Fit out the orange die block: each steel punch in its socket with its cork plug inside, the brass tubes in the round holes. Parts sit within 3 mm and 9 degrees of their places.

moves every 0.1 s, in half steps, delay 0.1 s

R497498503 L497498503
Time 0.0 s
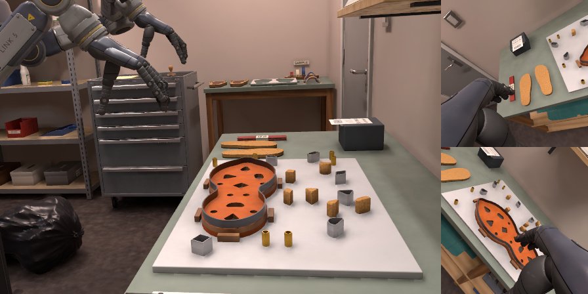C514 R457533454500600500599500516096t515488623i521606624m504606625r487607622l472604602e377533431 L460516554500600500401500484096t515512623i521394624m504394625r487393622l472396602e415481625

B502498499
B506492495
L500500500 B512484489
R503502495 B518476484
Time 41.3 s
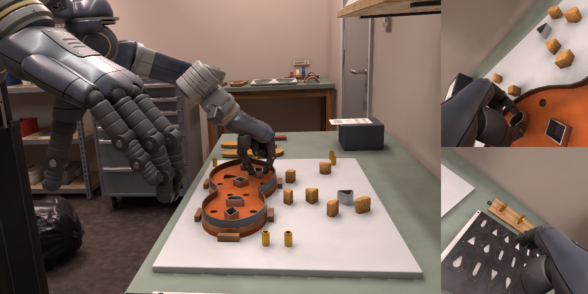C514 R474533340500600500598500480096t515488623i521606624m504606625r487607622l472604602e391533346 L518574475503598520400504496007t515468624i515437626m507455563r490457556l478458551e489531543

L498496500t500503500i500497500
L498482500t500504500i500496500
L498468502t500505500i500496500m500501505r500502504l500502504
L498466502i499498500m500502507l500501503
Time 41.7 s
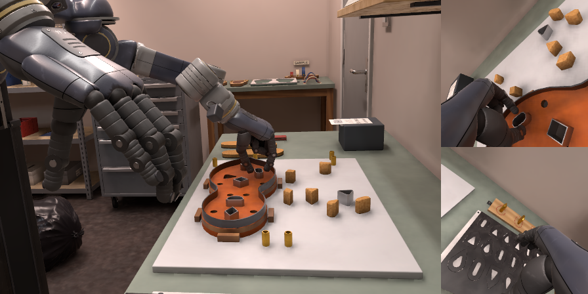C514 R474533340500600500598500480096t515488623i521606624m504606625r487607622l472604602e391533346 L518571475503598519400504496013t515472624i516433626m507455563r490457556l478458551e490530542

L498470502t500502500m499501508r500502507l501502506e508482498
L498482502m499500506r500500504l501500503
Lm500500505r500500503l500500503
L498498502i500501500m500500502r500500502l500500502
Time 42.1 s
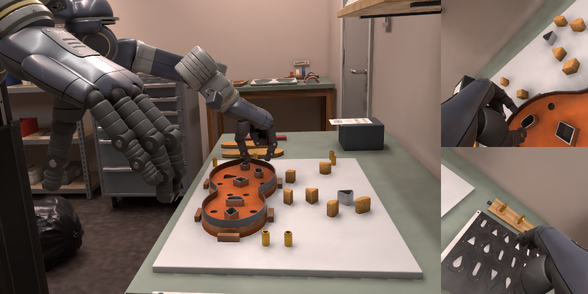C514 R474533340500600500598500480096t515488623i521606624m504606625r487607622l472604602e391533346 L518567475503598520400504496015t515474624i515432626m506457573r490459563l478460558e491527542

Lm500500502r500500502
hold
Lt500504501i500495501m500500505r500500502l501500501
Lt500515502i501482502m499496522
Lt500528501i504471501m498473544r500501501
Lt501533498i507469498m497451546r500501501l500501501
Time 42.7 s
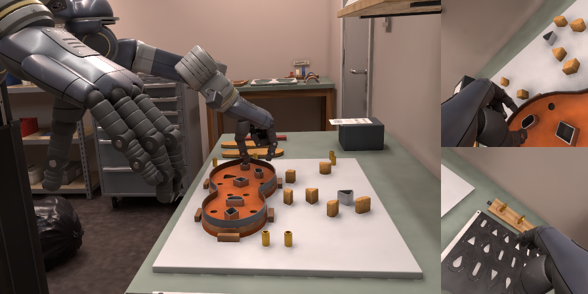C514 R474533340500600500598500480096t515488623i521606624m504606625r487607622l472604602e391533346 L518567475503598520400504496028t514482626i515421628m506456587r490459565l479460559e491527542

Lt501525496i506479496m501442529
Li505490497m502462508
Lm502480500
Li502496499
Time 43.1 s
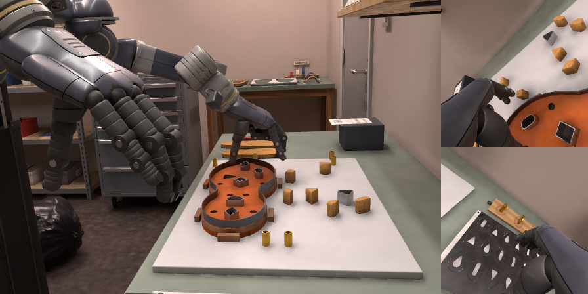C514 R474533340500600500598500480096t515488623i521606624m504606625r487607622l472604602e391533346 L518567475503598520400504496096t515511623i522398626m506399625r490460566l478461560e491527542

hold
hold
L503500497498498498500t500487502i500506501m500507500
L512500491498496498500t500482502i500512501m500512500
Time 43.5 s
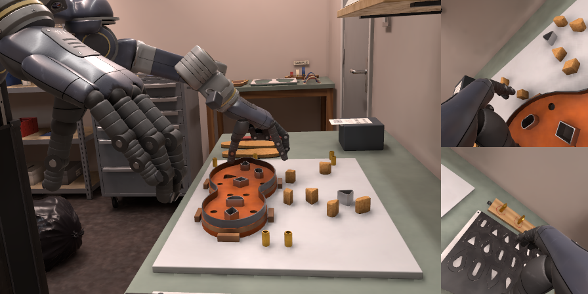C514 R474533340500600500598500480096t515488623i521606624m504606625r487607622l472604602e391533346 L518567475503598519400504496096t515512623i524395625m506394625r490460566l478461560e491527542

L519498483498494500500t500483501i500511500m500512500
L526498478496492501500t500488500i500506499m500512500
L535498472494488499500t500488500i500507499m501512500
L541500464494486499500t499485500i500511500m501512500
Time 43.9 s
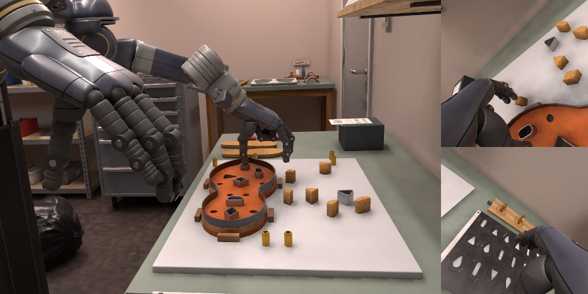C514 R474533340500600500598500480096t515488623i521606624m504606625r487607622l472604602e391533346 L523567470502599517401503490069t515493624i523408626m506409625r490460566l478461560e493527536

L548500458492484500500i500511500m500512500e515488449
L554498455492482500500t500497500i500511500m500512500
L557498452492482500500t500498500i500510500m500505500
L557498452489482498500t500498500i500505500m500505500
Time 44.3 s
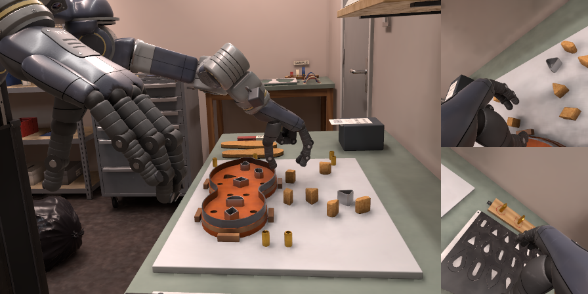C514 R474533340500600500598500480096t515488623i521606624m504606625r487607622l472604602e391533346 L535567460499599512403502477043t515481624i523422626m506424626r490460566l478461560e496525524

L555498453489482498500t500501500i500501500m500501500
L554498455491482498500t500496499i500502499m500505499r500500499l501500499
L550498458493482497500t500499500i500503500m500501500r500499500l501500500
L545500461493484495500t500496499m500502499r500500499e499480439
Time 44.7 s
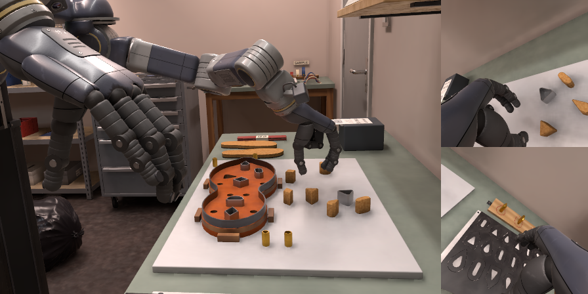C514 R474533340500600500598500480096t515488623i521606624m504606625r487607622l472604602e391533346 L548567449498600505407500464037t515479624i523426625m506428625r490460566l479461559e496523509

L538502467493488495500t501493499i500504500m500503499r500499498l500499498
L531506475493490497500t500501500i501500500m500499500r500500501l500500501
L521512483496492499500i500499500m500499501r500500501l500500501
L512518491498494498500m500498501
